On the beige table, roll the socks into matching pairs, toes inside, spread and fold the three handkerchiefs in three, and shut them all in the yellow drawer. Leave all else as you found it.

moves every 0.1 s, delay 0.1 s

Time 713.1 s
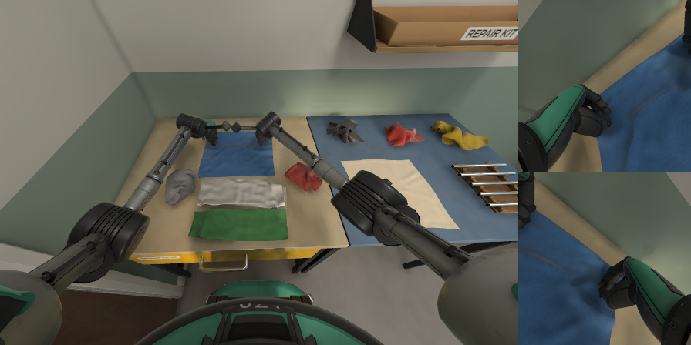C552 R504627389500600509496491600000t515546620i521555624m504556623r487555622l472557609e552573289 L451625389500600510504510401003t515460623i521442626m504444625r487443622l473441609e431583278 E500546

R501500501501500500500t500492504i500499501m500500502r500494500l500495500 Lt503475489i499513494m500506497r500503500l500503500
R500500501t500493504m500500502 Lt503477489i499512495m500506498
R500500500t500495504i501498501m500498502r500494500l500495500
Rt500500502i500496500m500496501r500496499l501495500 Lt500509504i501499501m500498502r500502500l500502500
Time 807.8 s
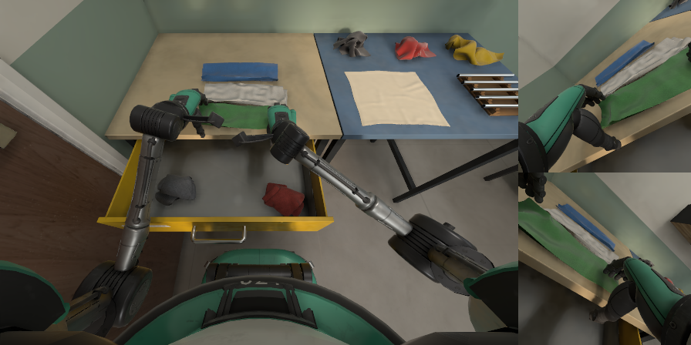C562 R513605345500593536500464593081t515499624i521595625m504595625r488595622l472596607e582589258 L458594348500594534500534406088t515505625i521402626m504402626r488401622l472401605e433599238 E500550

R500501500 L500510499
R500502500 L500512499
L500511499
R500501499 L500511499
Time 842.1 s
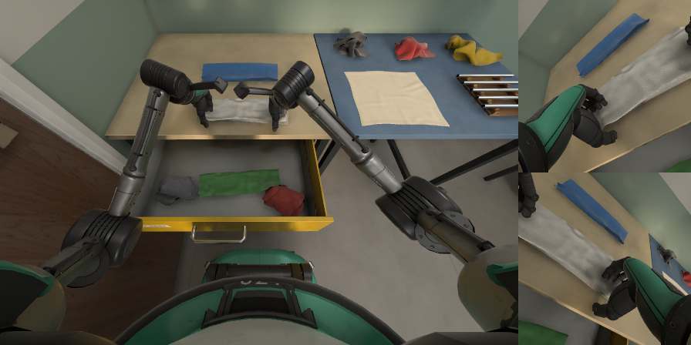C562 R514601351500600501500499600054t515512624i521581625m504582625r488582622l472584609e576581274 L459600354500600501500501400054t515488624i520419625m504419625r487418622l473417610e427590260 E500550

R499503481i500500501 L499501480i501500500
R500503483 L499501483
R500503486m499498501 L499502486
R500503490499500500500t500501501m500499501r500498500l500498500 L499502490t500499500m500501500r500501500
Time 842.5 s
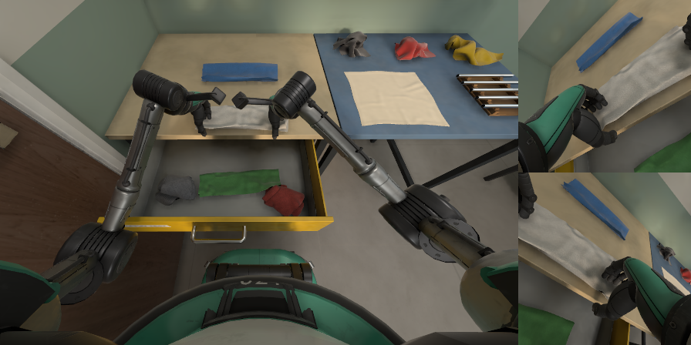C562 R514601344500600501500499600054t515512624i521582625m504582625r488582622l472584609e578583270 L458600346500600501500501400054t515488624i521419625m504419626r487418622l473417610e425592255 E500550

R500504492503500500500r500499500l500499500 L499502493504500500500
R500505494508500500500t500501500m500499500r500499500l500499500e511503490 L499503495508499499500r500502500l500501500
R500506494511500500500t500505500i500498500m500498500r500495500l500495500 L500504495511499499500i500501500r500501500
R500507495512500500500t500501500r500499500l500499500 L500505495512500500500t500499500m500501500r500502500
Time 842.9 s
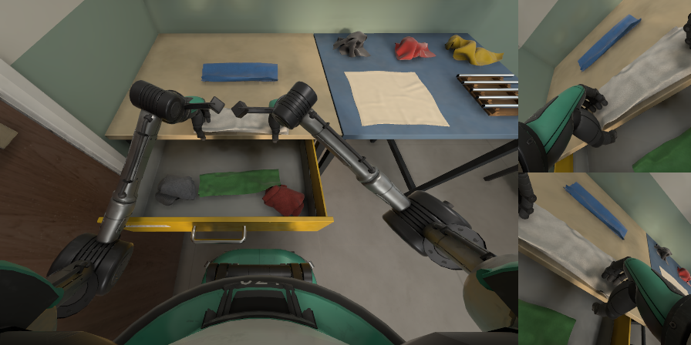C562 R514602341500600507500493600054t515513625i521581626m504582625r488581622l472583609e580584267 L458600343500600506500506400053t515487624i521419625m504419625r487419622l473417610e423593249 E500550

R500507495512500500500t500504500i500497500r500496500l500496500 L499506496513500500500r500501500
R500507495512500501500t500499500i500499500m500497500r500502500l500502500 L499506497513500500500l500501500
R500508495511500501500 L499506497512500500500t500495500i500502500m500502500r500505500l500505499
R500508496511500500500i500498500m500496500r500502500 L500506496512500500500t500499500r500501500l500500499e493501475
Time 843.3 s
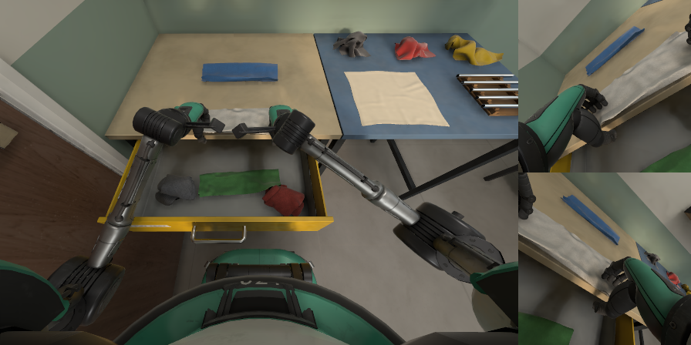C562 R514603340500597524500476597050t515516625i521580626m504582625r488578622l472579609e585586262 L458602342500597524500524403052t515487624i521420625m504419625r487420622l473418610e420595238 E500550

R500507496512500500500m500495500 L500506496512500500500t500497500i500502500r500504500l500504500
R500507496512500500500t500502500i500496500m500499500r500498500l500498500 L500505496512500500500t500499500i500502500r500499500l499500500
R500506495510500500500t500504500i500498500m500499500r500495500l500496500 L500504496511500500500i500501500m500501500r500503500l500503500
R500504495508500500500t500502500i500497500m500497500r500498500l500499500 L499503496509500500500t500496500i500503500m500502500l500502500
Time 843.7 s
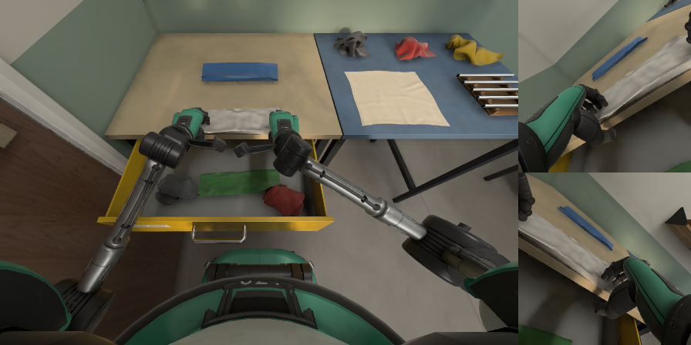C562 R514605340500591541499459591050t515515625i521579626m504581625r488579622l472581609e588587256 L458603341500592540500540408049t515484624i521421625m504418625r487424622l473422609e419596228 E500550

R500503495506500500500t500503500i500495500m500495500r500497500l500498500 L499502496507500500500t500498500i500504500m500505500r500501500l500501500
R500503496506500500500t500504500m500495500r500497500l500496500 L500501496507500500500t500496500i500505500r500502500l500502500
R500503496507500501500i500494500m500494500 L500501496507500500500m500505500
R500503495507500501500t500504500i500493500m500494500r500496500l500496500e504500494 L500501496508500500500t500496500i500505500m500506500r500504500l500504500
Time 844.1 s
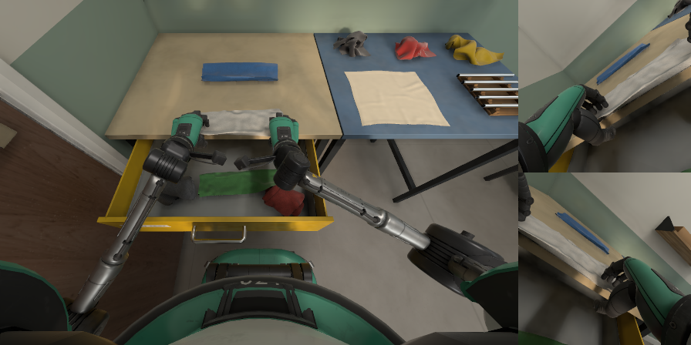C562 R514605338500586550499450586045t515519625i521578626m504579626r488575622l472577609e590588252 L458604340500586550500550414043t515481624i521425625m504422626r487425622l473423609e419596221 E500550

R500503495507501500500m500494500e504500494 L500501496508499500500l500503500
R500503495508500500500t500504499i500493499m500494499r500496500l500497500 L500502496508499500500t500496500i500505500m500506500r500504500l500504500
R500503496508500500500m500494499 L500502497508500500500t500499500i500502500m500501500r500505500l500505500
R500502496508500500500i500496499m500498499r500496500l500495500 L500502497508500500500t500496499i500503499m500502499r500505500l500505500
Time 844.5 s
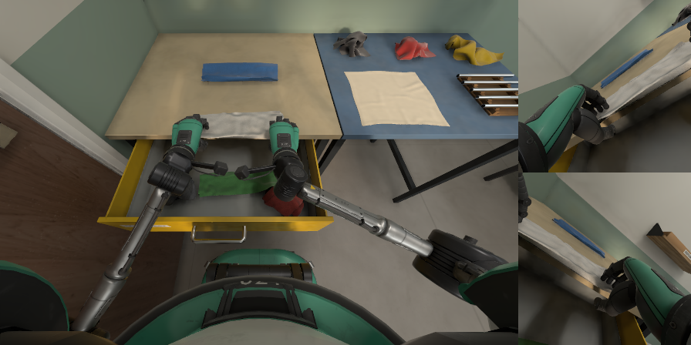C562 R514606337500580560500440580036t515523625i521573626m504575626r488571622l472573609e591589250 L458604339499580560500560420034t515477624i521429626m504427626r487429622l473427609e422596214 E500550

R500502496508500500500t500503499i500496499 L500501497508500500500t500497500i500504500m500505499r500502500l500502500
R500502496507500500500t500502501i500495500m500495500l501498500 L500501496508500500500t500498500i500503500m500502500r500503500l500502500
R500502497504500500500t500501501i500496500 Lt500498500m500501500l500502500
R500501498502500500500m500495500 L500501499502500500500t500501500r500499500l500499500
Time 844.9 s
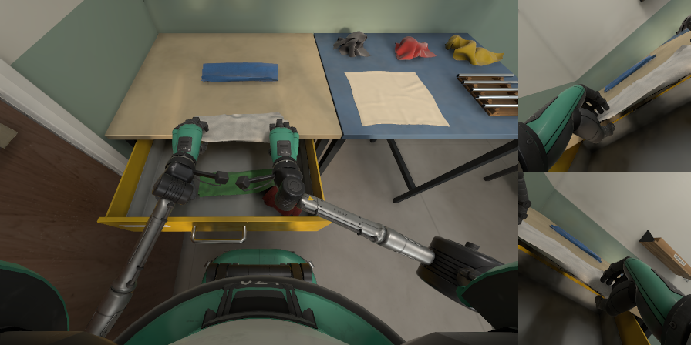C562 R514606336500573568500432573029t515527624i521570625m504572625r488568622l472569609e592589247 L458604338500573568500568427027t516474624i521432626m504431625r487434622l473432609e428596208 E500550

Rt500503499i500496499m500498499r500495499l500496500 Lt500497499i500504499m500502499r500503500l500503500
Rt500505499i500496499m500498499 Lt499500501i500501500m500502500r500498500l500498500
Rt500504499l500496500 Lt500498500i500503499m500501500r500503500l500503500
Rr500497500 Lt500498500
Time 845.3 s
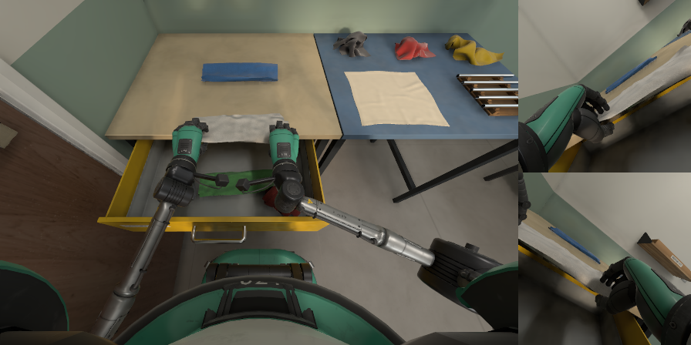C562 R514606336500571570500430571025t515529624i521568625m504569625r487565622l473566610e592589247 L458604338500572570500570428025t515472624i521432625m504432625r487435622l473433609e429596207 E500550

Lt500501500i499501500m500502500r500498500l500498500
Lr500497499
Lr500497499
Li500501500
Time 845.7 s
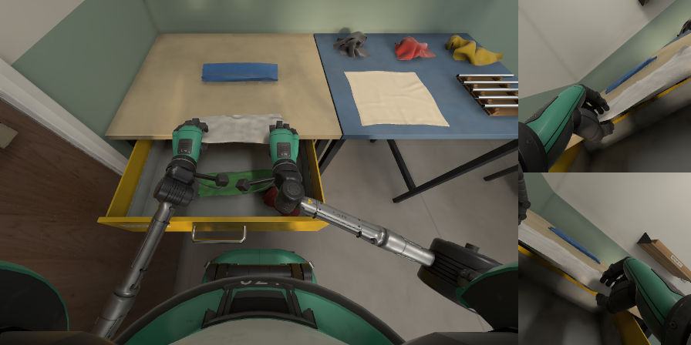C562 R514606336500571570500430571022t515531623i521568625m504569625r487565622l473564609e592589247 L458604338500572570500570428025t515473624i521433626m504432625r487433622l473431609e429596207 E500550

hold
Rt500501500i500497500m500499500 L500501499m500502500r500501500
R500502498500500500500 L500501497i500502500
R500502497t500502500m500498500 L500501497501500500500t500498500m500501500r500504500l500504500
R500502497501500500500i500496499r500497499l500499500 L500501497t500494499i500504499m500503499r500506500l500506500
